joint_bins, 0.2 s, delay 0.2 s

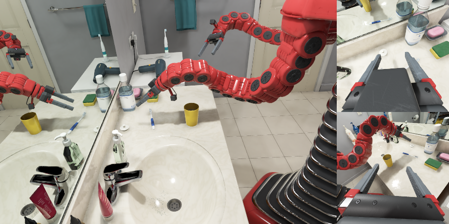R joints 49 23 -33 9 47 -35 129, 591 88 1088, -17 89 -43, 95 5 -29, 80. L joints 51 11 -28 26 -35 -29 -32, 654 501 969, 68 34 -65, 43 -90 -1, 70. Torso joints 666. Camera -167 1050 1543, 63 -54 -56, -69 -72 -8

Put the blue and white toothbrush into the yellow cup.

128 128 128 128 128 128 128 255 149 129 129 125 154 122 104 200 128
